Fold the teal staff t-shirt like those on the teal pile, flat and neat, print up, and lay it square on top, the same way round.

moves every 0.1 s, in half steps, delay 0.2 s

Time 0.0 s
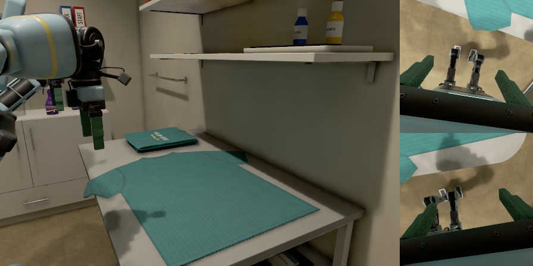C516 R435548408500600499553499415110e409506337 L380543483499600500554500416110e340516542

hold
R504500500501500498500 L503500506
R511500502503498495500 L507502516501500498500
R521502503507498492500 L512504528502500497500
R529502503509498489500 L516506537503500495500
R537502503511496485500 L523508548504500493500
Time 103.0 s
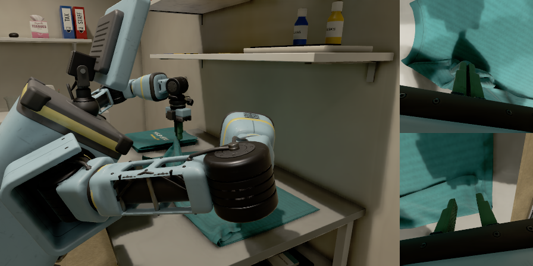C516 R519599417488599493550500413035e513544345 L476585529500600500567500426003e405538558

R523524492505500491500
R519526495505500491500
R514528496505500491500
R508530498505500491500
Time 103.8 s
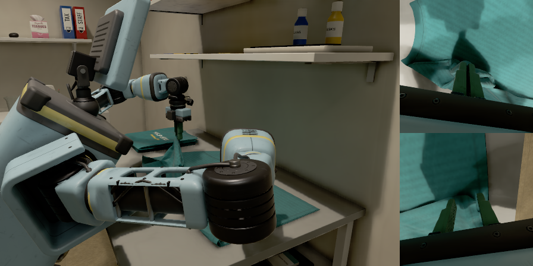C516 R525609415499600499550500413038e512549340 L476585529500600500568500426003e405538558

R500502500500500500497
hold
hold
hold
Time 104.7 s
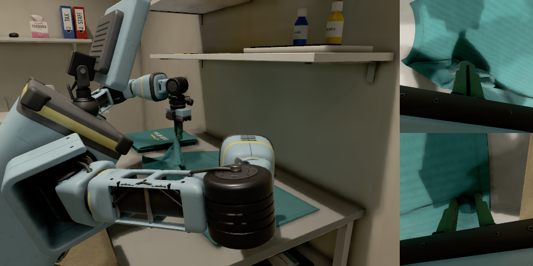C516 R525612415500600500550500413030e512550340 L476585529500600500567500426003e405538558

R500502500500500500495
hold
R502500501500500500495
hold
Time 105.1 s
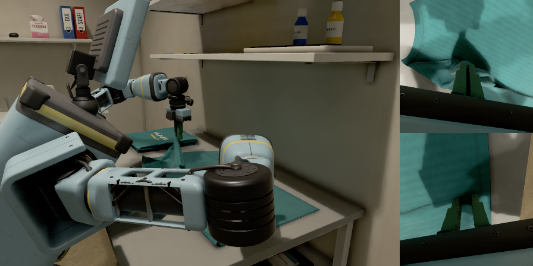C516 R525612415500600500550500413020e512550340 L476586529500600500567500426003e405538558

R501500498500500500495
hold
R500500500500500500497
hold
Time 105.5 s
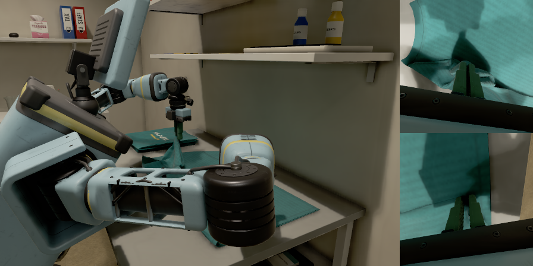C516 R525612415500600500550500413011e512550340 L476585529500600500567500426003e405538558

R500500500500500500497
hold
hold
hold
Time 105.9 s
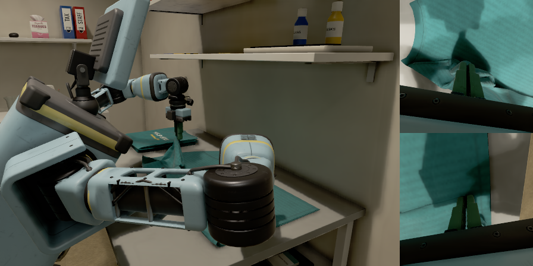C516 R525612415500600500550500413005e512550340 L476585529500600500568500426003e405538558

R499502502
R499502502500500500505
R499500502
R499500502
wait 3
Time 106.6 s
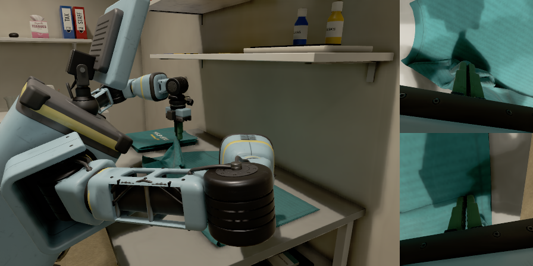C516 R525612415500600500550500413005e512550340 L476585529500600500568500426003e405538558

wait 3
R498496499 L495494497500502500500
R495490497 L490486494498504499500
R491484492 L482480492497504498500
R490480490499500502500 L475474488496506500500
R486474488498500503500 L471468483496508500500
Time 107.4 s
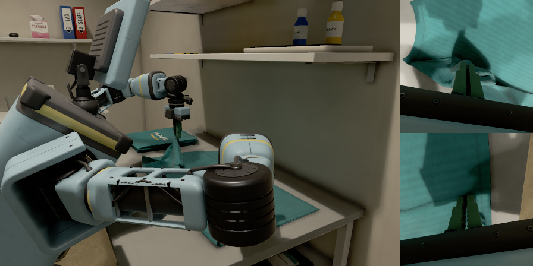C516 R524611415500600500550500413005e512550340 L475583528501600499566499425003e404537558

R485472487498500503500 L467464481494508499500
R481470485498500503500 L462464478494508499500
R479470484498500503500 L460466477494508499500e470486504
R479472484e489486487 L458464476492510498500
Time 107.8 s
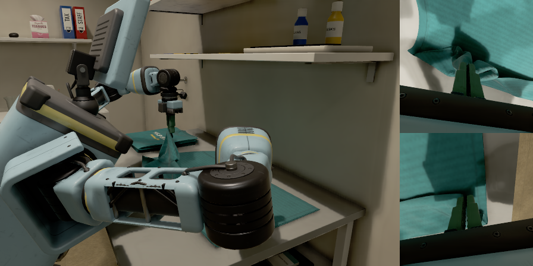C516 R521605412498600499550500413005e510548337 L468576525502600495562495422003e400536559

R479472481496500502500 L458466476492510498500
R478470483496500502500 L458466476492510498500
R478472483497502505500 L457466475492512498500
R476472482 L457466475490512497500
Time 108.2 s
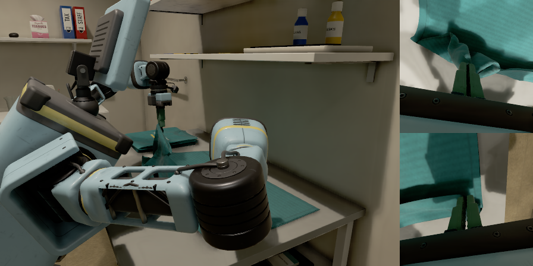C516 R516599408496600497550500413005e508546334 L459569519503599489556489418003e393534561

R474472481498500503500 L454468476490512497500
R473476482498500503500 L453474473490514497500
R471480481497500505500e494510487 L453480473490512497500e477514508
R471488479497500505500 L453488473492510498500
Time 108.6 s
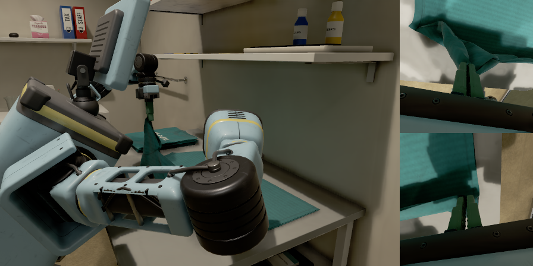C516 R511593404493600496549500413005e506545331 L449561514505598483548482414003e386533562

R470494480497500505500 L453496473495508497500
R470498480497500505500 L453502473496508495500e475514507
R468500479496500507500 L452504475495506497500e480520507
R471502481496500507500 L457506478497506498500e481516505
